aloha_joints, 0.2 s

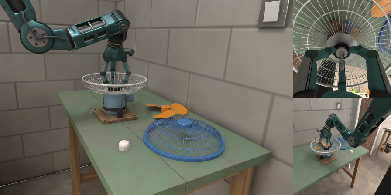R joints -25 19 92 40 -100 110, 429 235 144, 0 0 -100, 26 -97 1, 42, tips 0 -29 153, 26 15 152, -26 15 153. Torso joints 812. Base. Camera 518 -630 336, 5 96 -28, 100 -4 5
[-0.430, 0.334, 1.599, 0.693, -1.743, 1.927, 0.29, 0.000, -0.029, 0.153, 0.026, 0.015, 0.152, -0.026, 0.015, 0.153, 0.812, 0.000, 0.000, 0.000]

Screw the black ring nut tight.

[-0.430, 0.407, 1.471, 0.732, -1.908, 1.658, 0.29, 0.000, -0.030, 0.152, 0.025, 0.015, 0.152, -0.026, 0.014, 0.152, 0.812, 0.000, 0.000, 0.000]
